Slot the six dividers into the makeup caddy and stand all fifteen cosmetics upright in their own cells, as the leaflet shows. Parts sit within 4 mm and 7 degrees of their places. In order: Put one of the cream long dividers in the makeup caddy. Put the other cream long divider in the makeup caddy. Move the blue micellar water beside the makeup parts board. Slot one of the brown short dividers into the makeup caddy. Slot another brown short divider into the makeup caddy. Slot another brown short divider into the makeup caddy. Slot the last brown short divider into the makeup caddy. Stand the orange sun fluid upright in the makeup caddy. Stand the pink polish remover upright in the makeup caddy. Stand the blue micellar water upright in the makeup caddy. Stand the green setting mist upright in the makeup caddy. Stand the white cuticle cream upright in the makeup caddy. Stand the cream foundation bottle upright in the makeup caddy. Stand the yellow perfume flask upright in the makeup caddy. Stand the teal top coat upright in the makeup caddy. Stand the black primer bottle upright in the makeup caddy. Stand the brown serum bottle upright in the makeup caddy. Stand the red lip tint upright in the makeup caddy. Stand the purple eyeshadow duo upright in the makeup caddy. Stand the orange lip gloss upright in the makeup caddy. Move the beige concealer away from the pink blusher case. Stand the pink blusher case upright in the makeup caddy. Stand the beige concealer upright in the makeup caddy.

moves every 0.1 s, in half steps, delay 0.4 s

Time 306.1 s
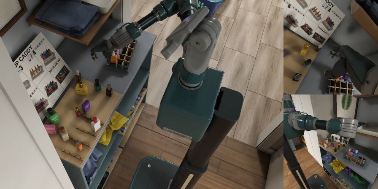C557 R466785480499600499411499545051t515514624i524579625m506579625r490540565l478539559e558709508

R430500410502514499500
R427500412502514499500
R425498416500514500500e400514430
R423500418500512500500e409512425
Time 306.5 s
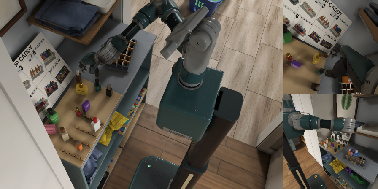C557 R454785460499600499415500553051t515514624i524579625m506579625r490540566l479539559e533712502

R421504422501512502500e415516416
R419512423501514502500e419516408
R422524426500512500500
R426538432502512499500
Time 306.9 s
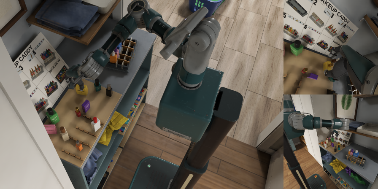C557 R436785440500600500422500563051t515514624i524579625m506579625r490540566l479539559e505717485

R442554448500510500500
R461562464501506502500
R480556482
R493544493
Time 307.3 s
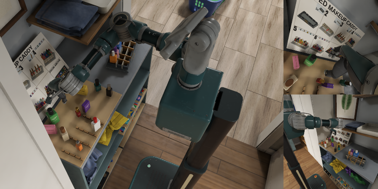C557 R421788427500600500427500569051t515514624i524579625m506579625r490540566l479539559e493720470

R499524498
hold
hold
hold
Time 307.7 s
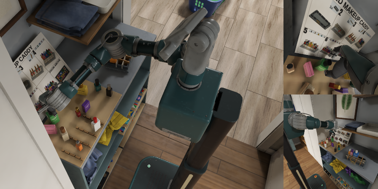C557 R412800418501600501431500572051t515514624i524579625m506579625r490540566l479539559e487728456

hold
R502500499
R503500500
hold
R502500499
hold
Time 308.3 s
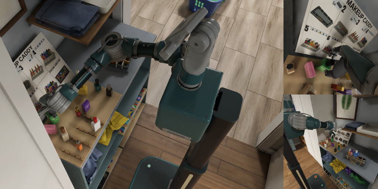C557 R411803419500600501431499572051t515514624i524579625m506579625r490540566l479539559e487730455

hold
hold
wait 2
R503506498500502500500
R503514498e500504493
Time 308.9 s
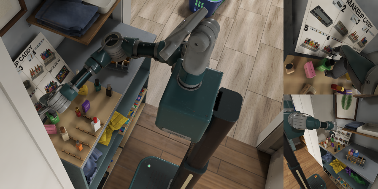C557 R411803419500600501431499572051t515514624i524579625m506579625r490540566l479539559e487730455

R503524498500502500500e499508488
R503526498e499510488
R503518498
hold
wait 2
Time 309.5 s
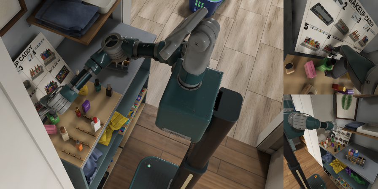C557 R412806419500600501432500573051t515514624i524579625m506579625r490540566l479539559e487731454

Rt500505500i500495500m500495500
hold
Rt500505500i500495500m500495500
Rt500504500i500495500m500495500
Rt500504500i500495500m500495500
Rt500504500i500495500m500495500
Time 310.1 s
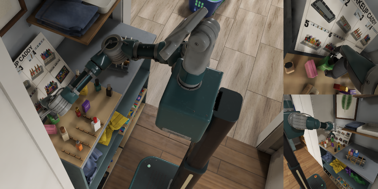C557 R412808419500600501432500573049t515514624i524579625m506579625r490540566l479539559e487732453

Rt500504500i500494500m500495500
Rt500504499i499498499m500499499
Rt500510498i499496499m500497499r500500498l500500498
Rt501515497i499495499m500495498r500500497l501500497
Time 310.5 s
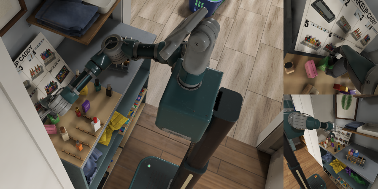C557 R412808419500600501432500573037t515520625i524572626m506572625r490540566l479539559e487732453

Ri499493499
Rt501515497i499491498m500492498r500500497l501501498
R500492497t501514497r500500497l500500498
R500486497l500500498
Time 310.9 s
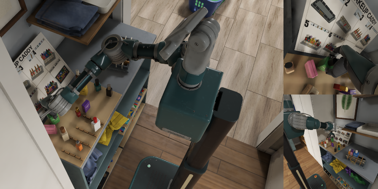C557 R412808419500600501432500573034t515522624i524570625m506571625r490540565l478539558e487732453

R502480499r500500497l500500498
R502478499
R502480499t501515497r500501497l500501498
hold
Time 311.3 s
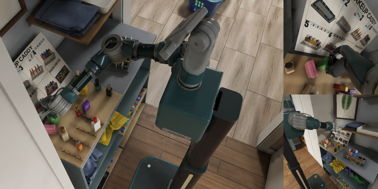C557 R412808419500600501432500573033t515522624i524570625m507570625r491540561l479540555e487732453

hold
R502498499r499501499l500501498
hold
R505488496
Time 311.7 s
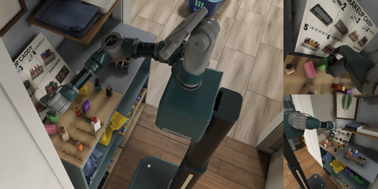C557 R412804419500600501432500573033t515522624i524570625m507570625r491541558l479540553e487730454

R509474499r500501499
R523456501
R541442502
R560430508500498500500e517462554
R577426514e525456566
